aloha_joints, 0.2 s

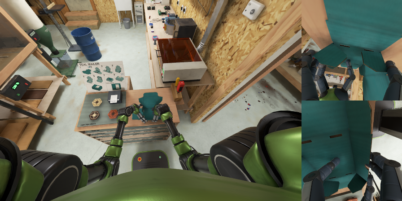R joints -17 -6 101 0 -61 -152, 448 -63 906, -12 27 -95, -99 7 14, 57, tips 0 -38 146, 12 36 146, -12 37 147. L joints -11 -4 92 29 -45 -163, 492 15 913, -3 -65 -76, 100 5 -8, 126, tips 0 89 137, 12 -88 138, -12 -84 141. Torso joints 770. Base. Camera 95 -6 1761, 53 -5 -85, -9 -100 0
[-0.184, -0.062, 1.604, 0.508, -0.779, -2.839, 1.00, 0.000, 0.089, 0.137, 0.012, -0.088, 0.138, -0.012, -0.084, 0.141, -0.301, -0.105, 1.765, -0.002, -1.057, -2.659, 0.45, 0.000, -0.038, 0.146, 0.012, 0.036, 0.146, -0.012, 0.037, 0.147, 0.770, 0.000, 0.000, 0.000]

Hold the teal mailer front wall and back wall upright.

[-0.173, -0.045, 1.582, 0.531, -0.787, -2.876, 0.93, 0.000, 0.064, 0.147, 0.012, -0.065, 0.147, -0.012, -0.064, 0.148, -0.296, -0.086, 1.719, 0.012, -1.065, -2.668, 0.57, 0.000, -0.053, 0.147, 0.012, 0.036, 0.146, -0.012, 0.035, 0.147, 0.769, 0.000, 0.000, 0.000]
